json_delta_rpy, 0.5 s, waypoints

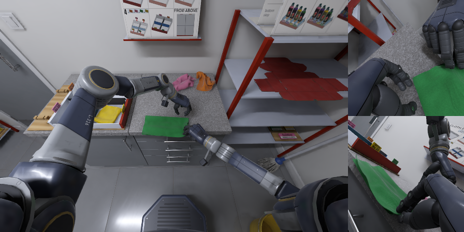R 475 -62 11, 48 48 -73, 51 52 68, 0, tips 12 34 126, 23 45 124, 6 48 124, -10 43 56, -22 41 51. L 584 -47 52, 0 1 -100, 3 100 1, 27, tips 15 -26 124, 24 -68 125, 6 -68 125, -10 -40 66, -22 -39 59. Base. Head 0 52. Camera 108 -1 636, 61 0 -79, 0 -100 0

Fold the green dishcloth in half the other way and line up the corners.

{"right": {"position": {"x": 1.3, "y": -0.2, "z": -1.3}, "rotation": {"roll": -0.1, "pitch": 0.1, "yaw": 0.0}, "thumb": {"thumb_x": 8.3, "thumb_y": 46.1, "thumb_z": -23.2}, "index": {"index_x": -5.0, "index_y": -14.5, "index_z": -7.9}, "middle": {"middle_x": -1.3, "middle_y": -16.6, "middle_z": -9.6}, "ring": {"ring_x": -0.1, "ring_y": 0.2, "ring_z": -0.1}, "little": {"little_x": 0.5, "little_y": -0.4, "little_z": 0.4}}, "left": {"position": {"x": 0.3, "y": 0.1, "z": -0.2}, "thumb": {"thumb_x": 0.1, "thumb_y": 0.1, "thumb_z": 0.0}, "index": {"index_x": 0.0, "index_y": -0.1, "index_z": 0.0}, "middle": {"middle_x": 0.0, "middle_y": -0.1, "middle_z": 0.0}, "ring": {"ring_x": -0.1, "ring_y": 0.4, "ring_z": -0.2}, "little": {"little_x": 0.4, "little_y": 0.0, "little_z": -0.8}}, "base": {"forward": -0.2, "left": 0.0, "turn_left": 0.0}}
